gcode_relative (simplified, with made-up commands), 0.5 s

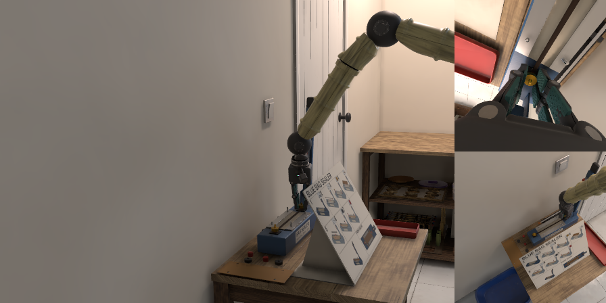R 626 -778 98, -8 -12 -99, 84 -54 0, 20. Base. Camera 1432 1053 691, -27 -94 -19, -96 28 -3

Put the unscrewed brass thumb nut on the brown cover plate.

G91 G1 X-0.7 Y-0.6 Z1.7 A0.3 B-0.2 C32.0 S16.4
